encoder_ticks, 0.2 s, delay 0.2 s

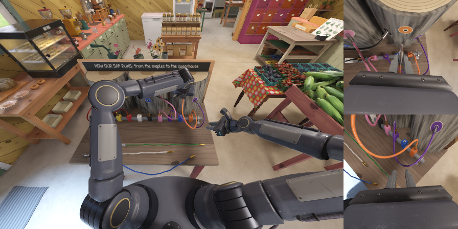R joints 76 27 66 125 -19 18 122, 438 -229 203, 49 46 -74, 75 -65 9, 23. L joints -16 53 36 70 -67 63 53, 602 -78 295, 49 -9 -87, -19 -98 0, 14. Torso joints 563. Base. Head 0 50. Camera 50 -2 773, 64 0 -77, 0 -100 0
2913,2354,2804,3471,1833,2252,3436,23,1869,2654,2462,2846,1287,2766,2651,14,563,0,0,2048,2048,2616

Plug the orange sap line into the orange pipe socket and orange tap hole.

3018,2280,2882,3529,1860,2286,3388,23,1842,2723,2439,2771,1270,2754,2645,0,563,0,0,2048,2048,2616
